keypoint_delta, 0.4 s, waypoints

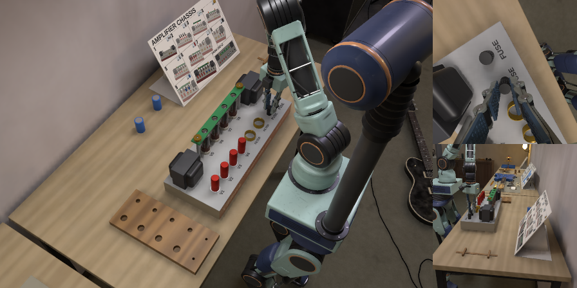R 198 1111 1047, -1 100 0, 69 1 -72, 21. Base. Camera 2040, 0 79 62, 100 0 0

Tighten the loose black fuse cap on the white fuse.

R500500500530501500467500499 B500500500
